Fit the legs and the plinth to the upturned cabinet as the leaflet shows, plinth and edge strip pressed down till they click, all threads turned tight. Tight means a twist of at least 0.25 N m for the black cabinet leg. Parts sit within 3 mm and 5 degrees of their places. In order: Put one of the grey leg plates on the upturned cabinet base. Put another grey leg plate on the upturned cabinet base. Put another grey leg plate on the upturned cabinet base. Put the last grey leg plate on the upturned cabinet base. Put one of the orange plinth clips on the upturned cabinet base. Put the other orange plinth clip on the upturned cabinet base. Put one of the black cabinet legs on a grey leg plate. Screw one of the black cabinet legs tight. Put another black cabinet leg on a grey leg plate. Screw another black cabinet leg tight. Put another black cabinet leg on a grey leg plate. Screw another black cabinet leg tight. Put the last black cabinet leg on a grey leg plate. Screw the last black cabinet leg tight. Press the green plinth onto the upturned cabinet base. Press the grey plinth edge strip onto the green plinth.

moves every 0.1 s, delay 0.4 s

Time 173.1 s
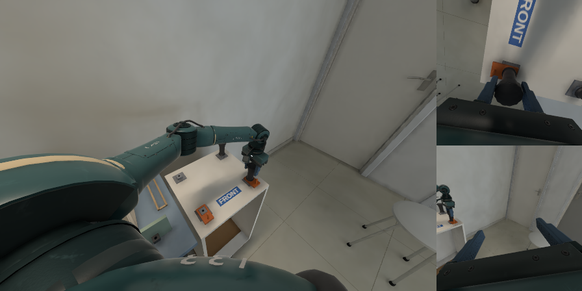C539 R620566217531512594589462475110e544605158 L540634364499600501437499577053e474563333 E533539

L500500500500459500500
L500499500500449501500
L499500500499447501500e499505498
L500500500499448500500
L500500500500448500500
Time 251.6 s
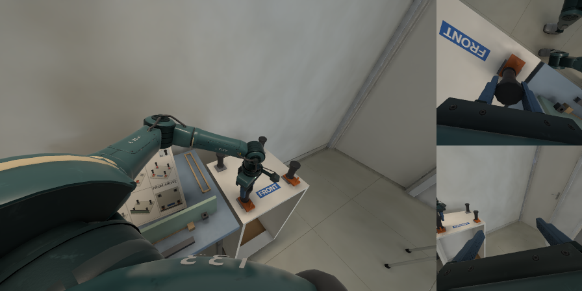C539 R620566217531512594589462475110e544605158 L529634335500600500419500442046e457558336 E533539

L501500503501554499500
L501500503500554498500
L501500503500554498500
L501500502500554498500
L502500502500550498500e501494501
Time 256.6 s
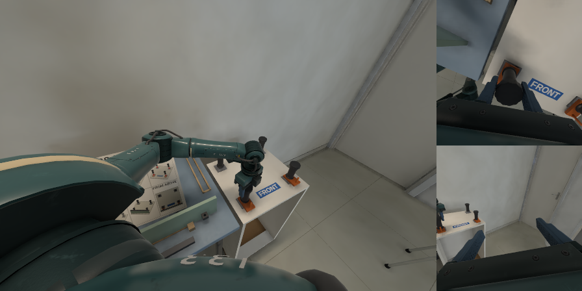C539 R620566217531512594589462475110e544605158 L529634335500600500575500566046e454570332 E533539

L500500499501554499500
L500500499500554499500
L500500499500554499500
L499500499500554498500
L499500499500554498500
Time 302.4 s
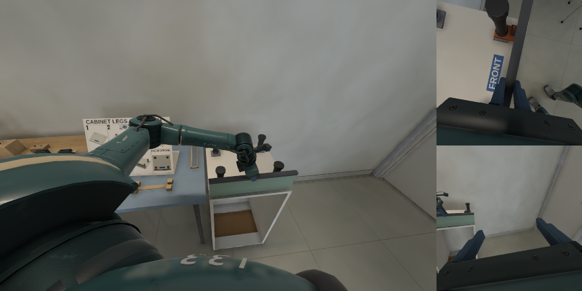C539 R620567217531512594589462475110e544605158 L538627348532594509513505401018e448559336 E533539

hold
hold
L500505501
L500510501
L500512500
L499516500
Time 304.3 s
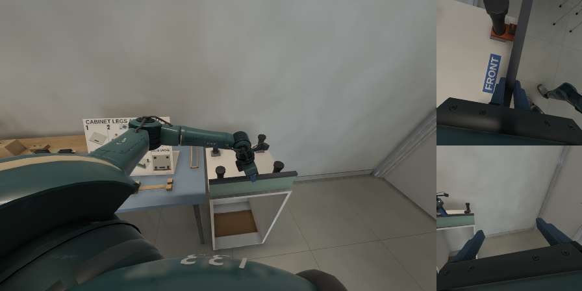C539 R620567217531512594589462475110e544605158 L538629348533594505513500401018e447559335 E533539

hold
L499495501500500501516
hold
hold
hold
hold
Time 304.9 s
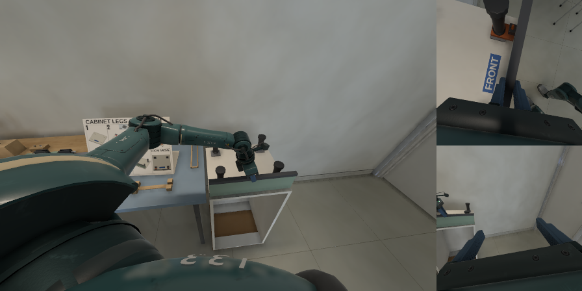C539 R620566217531512594589462475110e544605158 L538628348533594504513500401018e447559335 E533539

hold
L500486499
L499470497
L496459488
L491458478
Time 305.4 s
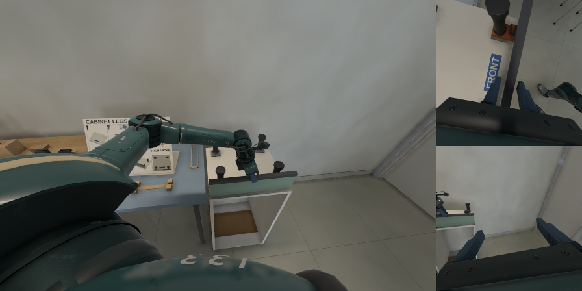C539 R620566217531512594589462475110e544605158 L538627348532595504513500401034e448559336 E533539

L487462469
L485470464
L487479469
L491486478
L495493489
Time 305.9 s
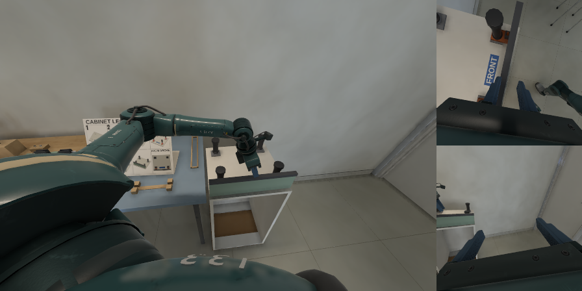C539 R620566217531512594589462475110e544605158 L535610342533594505513501401034e442551336 E533539

hold
hold
hold
hold
hold
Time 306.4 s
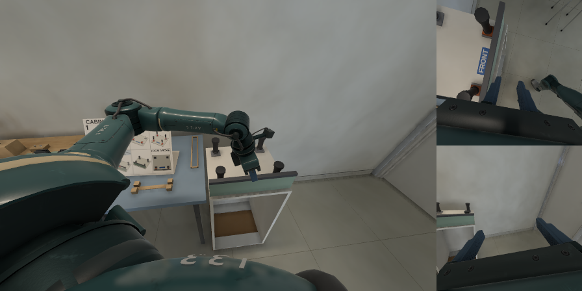C539 R620566217531512594589462475110e544605158 L530601330532594505513501401034e438548336 E533539

hold
hold
hold
hold
hold
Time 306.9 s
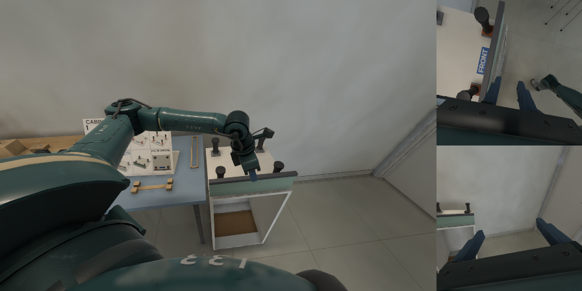C539 R620566217531512594589462475110e544605158 L530601330532595504513500401034e438548336 E533539

hold
hold
hold
hold
hold
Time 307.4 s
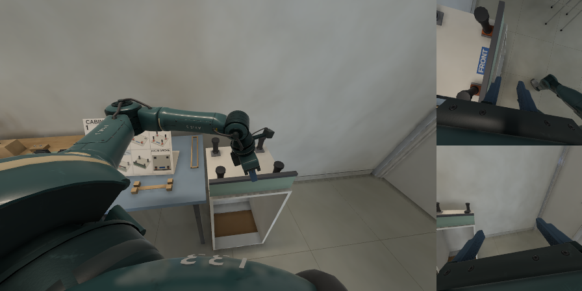C539 R620566217531512594589462475110e544605158 L530601330532595504513500401034e438548336 E533539

done
